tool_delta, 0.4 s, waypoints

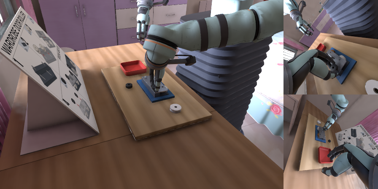R 6 262 824, 0 100 0, -32 0 -95, 33, tips 12 16 104, 20 62 105, 6 62 105. L 44 332 548, 0 100 0, 16 0 -99, 19, tips 13 -23 105, 20 -54 105, 5 -54 106. Base. Camera 392, 0 55 83, 100 0 0

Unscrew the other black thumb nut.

R500500500t500501500i500500500 L500500500499500472483t502483495i499508498m500509497 B500500500
